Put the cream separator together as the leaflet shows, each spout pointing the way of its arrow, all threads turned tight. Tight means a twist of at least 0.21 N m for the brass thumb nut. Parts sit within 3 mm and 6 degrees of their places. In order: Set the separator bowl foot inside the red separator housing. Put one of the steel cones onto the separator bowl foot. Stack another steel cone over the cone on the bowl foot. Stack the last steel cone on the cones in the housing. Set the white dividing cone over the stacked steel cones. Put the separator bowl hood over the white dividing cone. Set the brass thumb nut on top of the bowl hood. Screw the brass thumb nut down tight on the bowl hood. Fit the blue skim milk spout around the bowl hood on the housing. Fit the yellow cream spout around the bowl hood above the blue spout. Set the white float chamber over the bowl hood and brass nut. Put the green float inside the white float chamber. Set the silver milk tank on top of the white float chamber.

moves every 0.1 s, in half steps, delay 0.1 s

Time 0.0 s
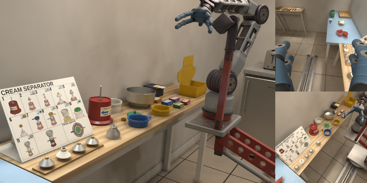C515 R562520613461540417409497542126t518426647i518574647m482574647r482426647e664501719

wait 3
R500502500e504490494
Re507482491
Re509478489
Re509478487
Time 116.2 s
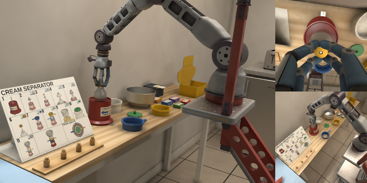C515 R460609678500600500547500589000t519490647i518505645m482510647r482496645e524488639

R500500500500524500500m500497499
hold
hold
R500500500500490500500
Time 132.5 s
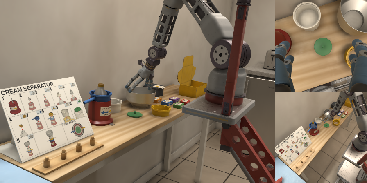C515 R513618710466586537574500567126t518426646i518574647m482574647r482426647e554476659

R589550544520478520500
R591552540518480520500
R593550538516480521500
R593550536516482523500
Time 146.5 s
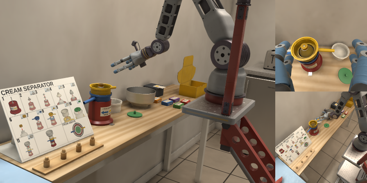C515 R487587686427555540549500587126t518426646i518574647m482574647r482426647e553462640

R517594556500506500500
R520592554500506500500
R522592554
R522592554502504502500
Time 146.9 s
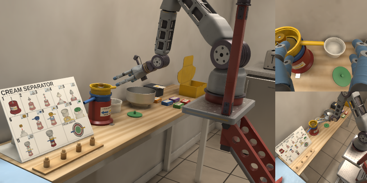C515 R490607698428554544552500585126t518426646i518574647m482574647r482426647e547479657

R517590558502506502500
R501584562
R482576569500500500500
R458558571502496500500
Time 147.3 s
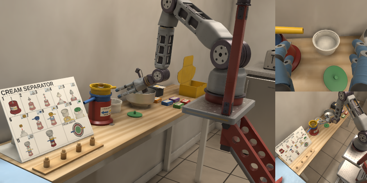C515 R493626710429553546554500584126t518426646i518574647m482574647r482426647e545498671

R440540565502494502500
R439520551500494500500
R451508534500494500500
R471500516
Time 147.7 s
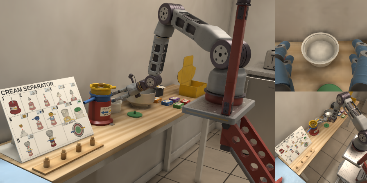C515 R483635724427552544551500586126t518426646i518574647m482574647r482426647e543511676

R490500505
hold
hold
R488506505
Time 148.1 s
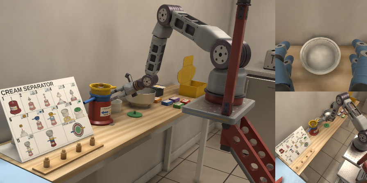C515 R479636726426552542550500587126t518426646i518574647m482574647r482426647e542512675

R477514510
R469522513
R471526514
R477526508
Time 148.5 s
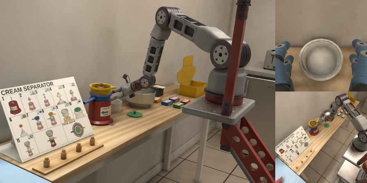C515 R475638727426552542550500587126t518426646i518574647m482574647r482426647e540516675

R490526503
hold
R500506500
hold
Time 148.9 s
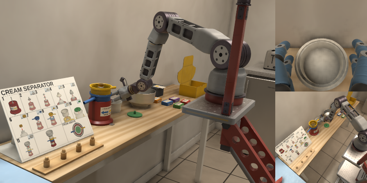C515 R472643729426552543550500587126t518426646i518574647m482574647r482426647e538521676

Rt500504500i500496500m500496500r500504500
Rt500508500i500493500m500493500r500507500
Rt500505500i500490500m500490500r500510500
Rt500504500i500496500m500496500r500504500
Rt500502500i500496500m500496500r500504500
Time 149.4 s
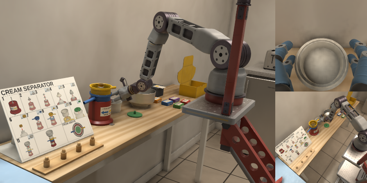C515 R472643729426552543550500587118t518433646i518567647m482567647r482433647e538521676

Rt500502500m500501500r500499500
Rt500503500
Rt500501501i500497501m500495501r500505501
Rt500505501i500490501m500487502r500513502
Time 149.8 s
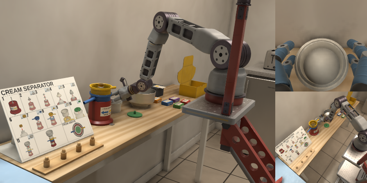C515 R472643729426552543550500587111t518436647i518563647m482567646r482433647e538521676

Rt500509502i500484502m500481503r500519503
Rt500510502i500485502m500480503r500519503
Rt500506501i500491501m500481503
Rt500493498i500513498m500498500r500502500
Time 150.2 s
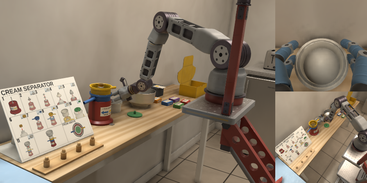C515 R472643729426552543550500587087t518445649i518548649m482565647r482435647e538521676

Rm500497500
Rt500493498r500503500
Rm500495500r500504500
Rr500505501
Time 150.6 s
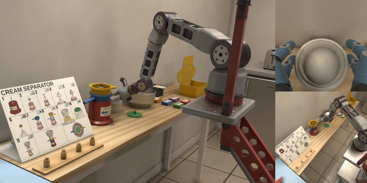C515 R472643729426552543550500587108t518437647i518561647m482566646r482434646e538521676

R504488502m500494501r500506501
R510468505500502500500
R517442509500504500500m500494502r500507501
R525420516500506500500m500493502r500507501
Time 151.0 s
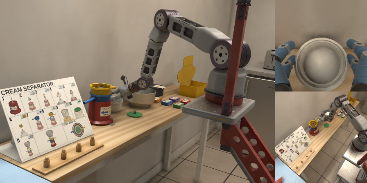C515 R473639729426552543551500586109t518437646i518562647m482566645r482434646e539518675

R529404516500506500500r500507501
R529398512500506500500m500492502r500508502
R522396504500506500500m500491502
R513396491500506500500
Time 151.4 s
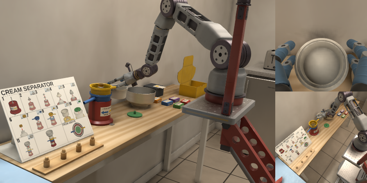C515 R479618732428552547555500584109t518437646i518562647m482566646r482435646e545501672

R498400472500506500500m500490502r500509502
R484410452
R469426435m500489502r500510502
R460442422
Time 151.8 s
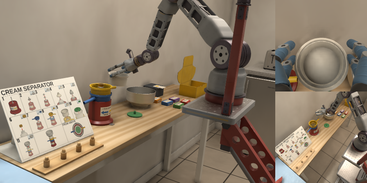C515 R478598725430552549557500582109t518437646i518562647m482565646r482435646e549483662

R457456412500498500500m500488502r500511502
R456468408
R456474406498496500500r500512502
R458478404498496500500m500487503
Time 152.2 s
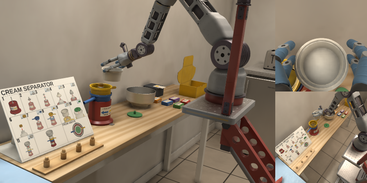C515 R469589707430552548557500582109t518437646i518562647m482565646r482435646e545473648

R462478402500496500500r500513503
R464484403500496500500
R469494415500494500500m500486502
R477510436500494500500r500514503
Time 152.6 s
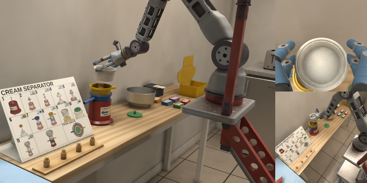C515 R461586686428552546554500584109t518437646i518562647m482565646r482435646e541468635

R483514460
R493508483500498500500m500486502r500515502
R498502496m500486502r500516502
hold
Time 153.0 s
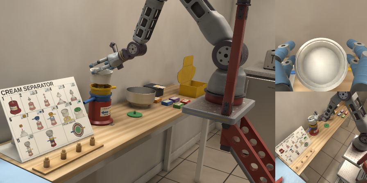C515 R458587679427552545552500585109t518437646i518562647m482564646r482435646e538468631

Rm500485502r500516502
Rm500484502r500516502
Rr500517502
hold
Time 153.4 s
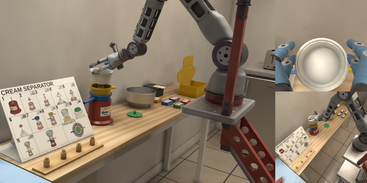C515 R458587679427552544552500585109t518437647i518562647m482565646r482435646e538468631

R502506500m500483503
R504518498m500482503r500517503
R502526498r500518503
R500526498m500481503
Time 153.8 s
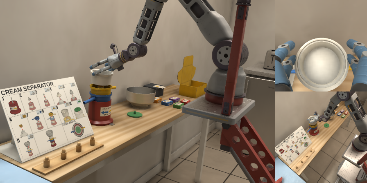C515 R459590679427552544552500585109t518437647i518562647m482565646r482435646e537469632

R500522500
R500518500
R500512502m500480503r500519503
hold
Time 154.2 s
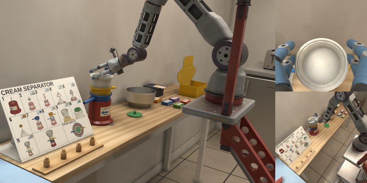C515 R458594679427552544552500585109t518437647i518562647m482565646r482435646e534473633

R500502500r500520503
Rm500480503
Rr500521503
Rt500496500i500505500m500483504r500517504
Rt500492500i500508500m500488505r500513505
R502500500t500491500i500511500m500492506r500508506
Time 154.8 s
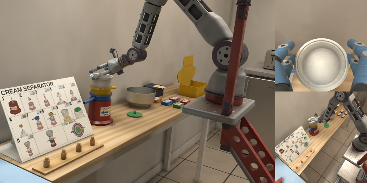C515 R458594679427552544552500585114t518435647i518565647m482565647r482435647e534473633

Rt500493500i500507500m500494505r500506505
R500502500m500495504r500505504
Rm500496502r500504502
Rm500497501r500503501
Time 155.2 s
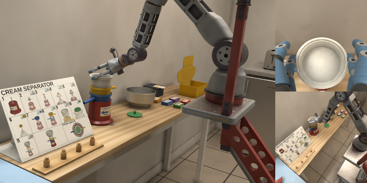C515 R459594679427552544552500585126t518426646i518574647m482567650r482433650e534473633

Rm500498501r500502501
Rm500499500r500501500
R500502500m500500499r500499500
Rm500501499r500498499
R502500498m500502499r500497499
Rm500504498r500497498
Rm500505498r500496498
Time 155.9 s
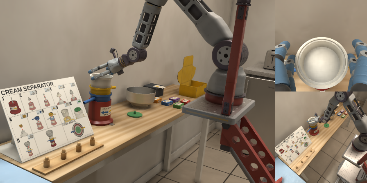C515 R459595679427552544552500585126t518426646i518574647m482569649r482430649e534473633

hold
hold
R504490498t500504500i500497500m500498499r500502499
R510478495498500498500t500508500i500493500m500494500r500506499
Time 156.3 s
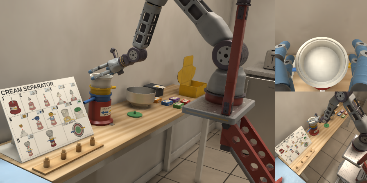C515 R459594678427552544552500585126t518426646i518574647m482573647r482427647e534473633

R521466490t500510500i500490500m500491500r500509500
R529462488496502496500t500511500i500490500m500490500r500510500
R539460491497502494500t500508500i500490500m500489500r500510500
R549460496497504494500t500507500i500489500m500490500r500511500
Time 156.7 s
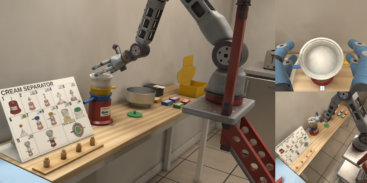C515 R463588677428554544552500585111t518437647i518564647m482564647r482436647e539467630

R558474503495506492500t500505500i500489500m500490500r500511500
R561492509495508492500t500505500i500489500m500489500r500511500
R561510517495510492500t500506500i500489500m500489500r500511500
R557522519495510494500t500507500i500489500m500489500r500511500
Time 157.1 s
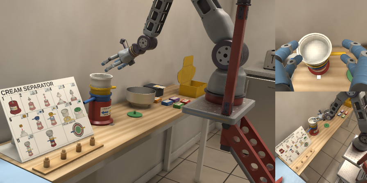C515 R475583677433559545556500583090t518445647i518551647m482551647r482449647e549459628

R554532523497510494500t500508500i500489500m500489500r500511500
R550538522496510496500t500508500i500489500m500489500r500511500
R548540522496510496500t500509500i500488500m500489500r500512500
R548542522496510496500t500509500i500488500m500488500r500512500
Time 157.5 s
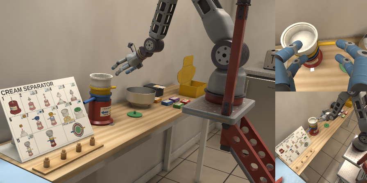C515 R486589681439564547562500579068t518454647i518538647m482538647r482462647e550460632

R548542520496510496500t500509500i500494500m500494500r500505500
R551544518497510494500t500509500i500495500m500494500r500505500
R549542518497510494500t500510500
R549544518496510496500t500503500i500494499m500494499r500506499
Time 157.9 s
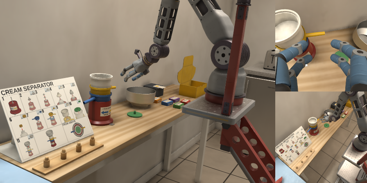C515 R497598686445567550567500574047t518465647i518528647m482529647r482471647e549464639

R547544516496510496500t500510497i500484495m500483495r500517495
R547546516496510496500t500502500i500500499m500500499r500500499
R543548518494510496500t500503500i500504501m500504501r500496501
R538550521494510496500
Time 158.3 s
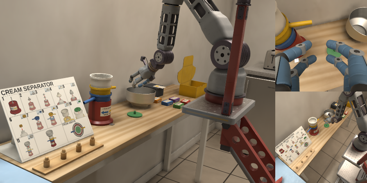C515 R507608689451570551572500569027t518475645i518518644m482518644r482482644e548470647

R532554523495508494500m500504501
R528556524495508494500
R520558528494508496500
R513558531494506496500
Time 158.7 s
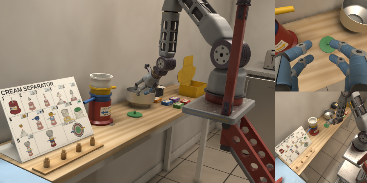C515 R515619694457574551576500564035t518474646i518526647m482526647r482474647e547478656

R505558533494506496500
R499556534494504496500
R491554535494504496500
R487552537494502496500
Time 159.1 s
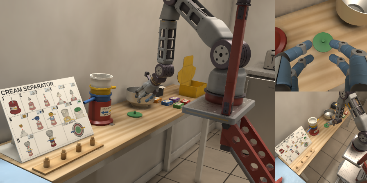C515 R516632701461577550579500561036t518474646i518526647m482526647r482474647e545488664

R483548535496502496500
R483540531496502496500
R484530523
R487520517498500500500
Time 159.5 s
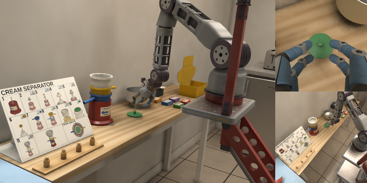C515 R513642708464580548580500560036t518474646i518526647m482526647r482474647e543497669

R493512509
hold
hold
hold
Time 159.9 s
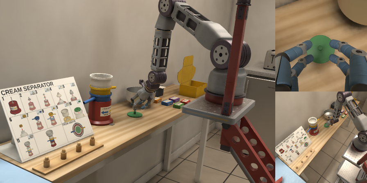C515 R512645711465581547580500560036t518474646i518526647m482526647r482474647e543500670

R485510515t500503500i500496500m500496500r500504500
R471522530t500504500i500495500m500495500r500505500
R474534528t500502500i500499500m500499500r500501500
R485534517t500504499i500494498m500494498r500506498
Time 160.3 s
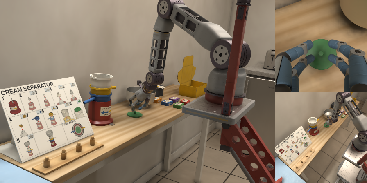C515 R508648715465581547580500560029t518477646i518522647m482523647r482478647e541503671

R493522507t500501500i500499500m500499500r500501500
R498508502i500497499m500497499r500503499
R500500500t500504499i500493498m500494498r500507498
Rt500500501i500500501m500500501r500500501
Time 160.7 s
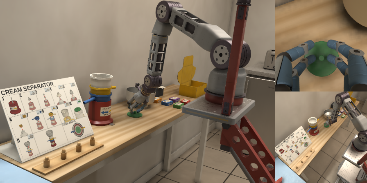C515 R507652716465581547580500560025t518479646i518520646m482520646r482480646e540508672

Rt500503500i500498501m500498501r500502501
Rt500503501i500498502m500499502r500502502
Rt500505500i500496500m500496500r500504500
Rt500504500i500495500m500495500r500505500
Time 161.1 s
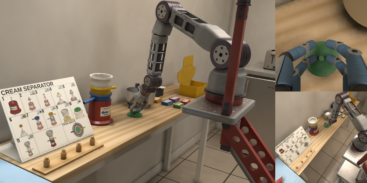C515 R507652716465581547580500560018t518482646i518517647m482518647r482483647e540508672

Rt500505500m500495500r500504500
Rt500503499i500494498m500495498r500506498
Rt500505498i500492497m500492497r500509497
Ri500493497r500508496
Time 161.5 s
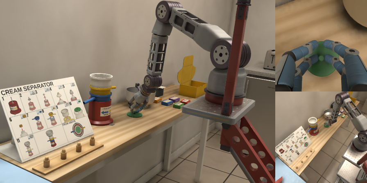C515 R507652716465581547580500560007t518488646i518511646m482514646r482487647e540508672

Rt500504499i500494498m500492497r500509497
Rr500509497
hold
hold
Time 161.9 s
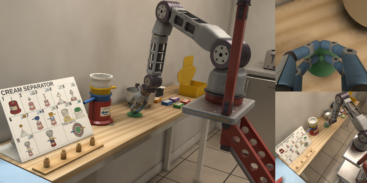C515 R507652716465581547580500560000t518491645i518505644m482513646r482488646e540508672

R500476500t500497502i500507503m500498501r500500501
R500448500
R500418500
R500400500m500497499r500502499
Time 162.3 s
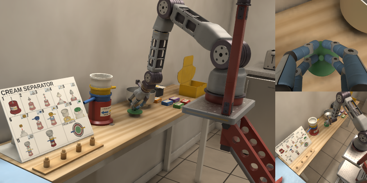C515 R507645716465581547580500560006t518489647i518511646m482514648r482486648e541503671

R500390500m500497499
R498388500r500503498
R492390495500498500500m500496499
R483390491500496500500
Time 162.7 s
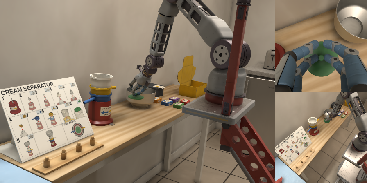C515 R506621716464581547580500560008t518488647i518512647m482513647r482486647e548484662

R469394485498492498500m500496498r500504499
R458400480498490500500
R444410471500488500500m500496498
R435420464500486500500r500505498
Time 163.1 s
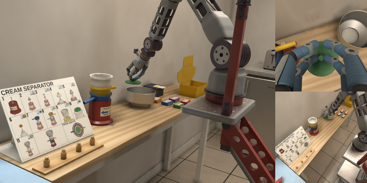C515 R499600712462581545576500565008t518488647i518512647m482513647r482486647e554468649

R426432454500484500500
R420446447500484500500r500505498
R415456441500482500500m500495498r500505498
R413464438500482500500
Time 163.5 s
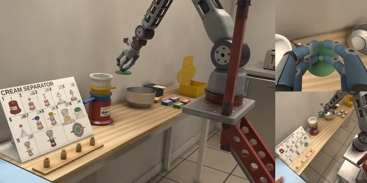C515 R483586702457581540568500573008t518488647i518512647m482513647r482487647e554461638

R415466433500482500500r500506498
R418470429500482500500
R420482425500482500500m500494498
R428500430500484500500
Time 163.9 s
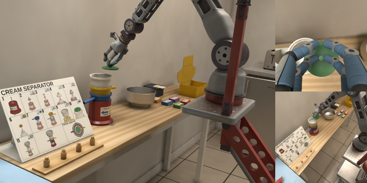C515 R466579688452581534558500582008t518488647i518512647m482513647r482487647e550460630

R452526450500488500500
R476542474
R491532491r500507498
R496512496
